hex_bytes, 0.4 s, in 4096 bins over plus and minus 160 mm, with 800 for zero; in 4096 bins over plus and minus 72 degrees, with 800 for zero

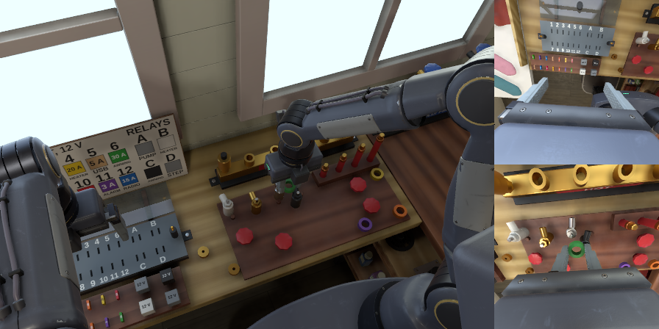R 103 794 441, 1 100 -1, 94 -1 35, 31. L -252 607 225, 0 100 0, 94 0 35, 110. Base. Camera 884, 1 85 53, 100 -1 0

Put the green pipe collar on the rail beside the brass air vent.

C3262C817800800800D498017FC802800800800000800800800
